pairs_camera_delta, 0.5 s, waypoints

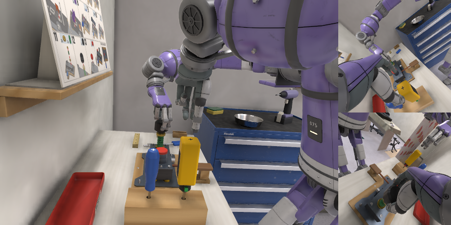R -27 44 759, -9 96 26, 37 27 -89, 44, tips 16 17 124, 24 76 125, 6 76 125, -10 42 56. L 51 16 460, -9 96 26, 6 27 -96, 66, tips 15 -6 124, 24 -87 125, 6 -87 125, -10 -40 66. Base. Camera 403, 9 -96 -26

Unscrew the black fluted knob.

R: position x=-1 y=-1 z=-1 rotation rx=+1.3 ry=-16.3 rz=-4.4 grip=+4 thumb thumb_x=+1 thumb_y=-2 thumb_z=+0 index index_x=+0 index_y=+3 index_z=+0 middle middle_x=+0 middle_y=+3 middle_z=+0 ring ring_x=+0 ring_y=-1 ring_z=+1 | L: position x=+0 y=+0 z=+0 rotation rx=+0.0 ry=+0.0 rz=+0.0 grip=+1 thumb thumb_x=+0 thumb_y=+0 thumb_z=+0 index index_x=+0 index_y=+0 index_z=+0 middle middle_x=+0 middle_y=+0 middle_z=+0 ring ring_x=+0 ring_y=+0 ring_z=-1 | base forward=+0 left=+0 turn_left=+0.0
